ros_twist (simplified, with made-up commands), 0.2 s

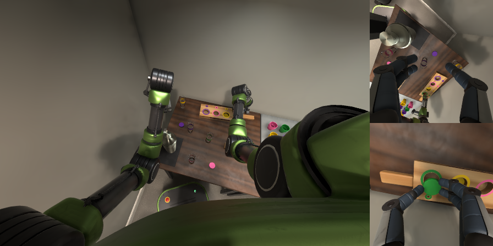R 526 -537 75, 0 0 -100, 19 98 0, 28, tips 0 -23 145, 12 22 146, -12 22 146. L 544 -40 322, 0 0 -100, 100 0 0, 56, tips 0 37 146, 12 -35 146, -12 -35 146. Base. Head -15 60. Camera 99 -20 885, 48 -13 -87, -27 -96 0

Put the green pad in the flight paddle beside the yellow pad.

right_twist: {linear: {x: 0.006, y: -0.001, z: -0.077}, angular: {x: 0.00, y: 0.00, z: 0.00}}
right_gripper: {position: 0.013}
right_thumb: {thumb_x: 0.000, thumb_y: 0.000, thumb_z: 0.000}
right_index: {index_x: 0.000, index_y: 0.000, index_z: 0.000}
right_middle: {middle_x: 0.000, middle_y: 0.000, middle_z: 0.000}
left_twist: {linear: {x: 0.000, y: 0.000, z: 0.000}, angular: {x: 0.00, y: 0.00, z: 0.00}}
left_gripper: {position: 0.056}
left_thumb: {thumb_x: 0.000, thumb_y: 0.000, thumb_z: 0.000}
left_index: {index_x: 0.000, index_y: 0.000, index_z: 0.000}
left_middle: {middle_x: 0.000, middle_y: 0.000, middle_z: 0.000}
cmd_vel: {linear: {x: 0.000, y: 0.000}, angular: {z: 0.00}}
head: {pan: 0.00, tilt: 0.00}
